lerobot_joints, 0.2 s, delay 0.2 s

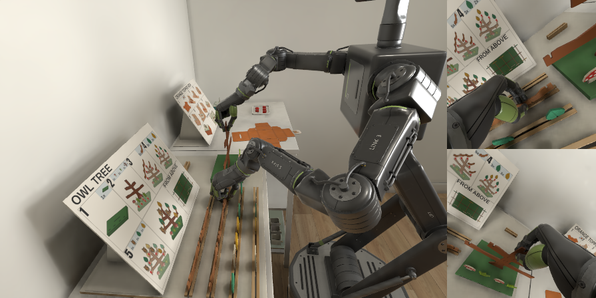R joints 93 22 -93 104 -130 80 -96, 525 -10 196, 8 2 -100, 100 5 8, 0, tips 14 39 123, 22 51 126, 5 52 125, -10 43 56, -22 42 51. L joints 44 51 -64 112 27 -67 67, 497 207 34, 5 -6 -100, -100 -6 -5, 5, tips 16 -39 122, 23 -59 124, 6 -59 124, -10 -40 65, -21 -39 58. Torso joints 444. Base. Camera 339 877 554, 20 -87 -44, -98 -19 -7
{"right_j1.pos": 92.6, "right_j2.pos": 22.1, "right_j3.pos": -93.1, "right_j4.pos": 103.7, "right_j5.pos": -129.6, "right_j6.pos": 80.0, "right_j7.pos": -96.1, "right_grip.pos": 0, "right_thumb_x.pos": 14.3, "right_thumb_y.pos": 39.4, "right_thumb_z.pos": 123.4, "right_index_x.pos": 22.1, "right_index_y.pos": 51.5, "right_index_z.pos": 125.6, "right_middle_x.pos": 5.2, "right_middle_y.pos": 52.0, "right_middle_z.pos": 124.6, "right_ring_x.pos": -9.8, "right_ring_y.pos": 42.8, "right_ring_z.pos": 56.2, "right_little_x.pos": -21.7, "right_little_y.pos": 41.7, "right_little_z.pos": 50.7, "left_j1.pos": 44.5, "left_j2.pos": 51.1, "left_j3.pos": -64.1, "left_j4.pos": 111.9, "left_j5.pos": 26.6, "left_j6.pos": -66.9, "left_j7.pos": 66.8, "left_grip.pos": 5, "left_thumb_x.pos": 15.8, "left_thumb_y.pos": -38.5, "left_thumb_z.pos": 122.0, "left_index_x.pos": 23.1, "left_index_y.pos": -59.1, "left_index_z.pos": 124.4, "left_middle_x.pos": 5.9, "left_middle_y.pos": -58.5, "left_middle_z.pos": 123.9, "left_ring_x.pos": -9.6, "left_ring_y.pos": -40.4, "left_ring_z.pos": 65.1, "left_little_x.pos": -21.0, "left_little_y.pos": -39.2, "left_little_z.pos": 58.5, "t1.pos": 444.0, "forward.pos": 0.0, "left.pos": 0.0, "turn_left.pos": 0.0}

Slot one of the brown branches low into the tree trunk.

{"right_j1.pos": 92.3, "right_j2.pos": 22.1, "right_j3.pos": -93.3, "right_j4.pos": 103.6, "right_j5.pos": -129.7, "right_j6.pos": 79.9, "right_j7.pos": -96.0, "right_grip.pos": 0, "right_thumb_x.pos": 18.2, "right_thumb_y.pos": 60.6, "right_thumb_z.pos": 114.4, "right_index_x.pos": 19.9, "right_index_y.pos": 38.3, "right_index_z.pos": 119.5, "right_middle_x.pos": 5.0, "right_middle_y.pos": 43.4, "right_middle_z.pos": 120.0, "right_ring_x.pos": -9.9, "right_ring_y.pos": 42.6, "right_ring_z.pos": 56.0, "right_little_x.pos": -21.4, "right_little_y.pos": 41.7, "right_little_z.pos": 50.7, "left_j1.pos": 44.4, "left_j2.pos": 51.1, "left_j3.pos": -64.0, "left_j4.pos": 111.8, "left_j5.pos": 26.4, "left_j6.pos": -66.7, "left_j7.pos": 66.8, "left_grip.pos": 15, "left_thumb_x.pos": 14.8, "left_thumb_y.pos": -34.0, "left_thumb_z.pos": 124.2, "left_index_x.pos": 23.9, "left_index_y.pos": -59.2, "left_index_z.pos": 125.6, "left_middle_x.pos": 6.6, "left_middle_y.pos": -59.5, "left_middle_z.pos": 125.6, "left_ring_x.pos": -9.7, "left_ring_y.pos": -40.5, "left_ring_z.pos": 65.6, "left_little_x.pos": -20.7, "left_little_y.pos": -39.2, "left_little_z.pos": 59.0, "t1.pos": 443.9, "forward.pos": -0.1, "left.pos": 0.0, "turn_left.pos": 0.0}
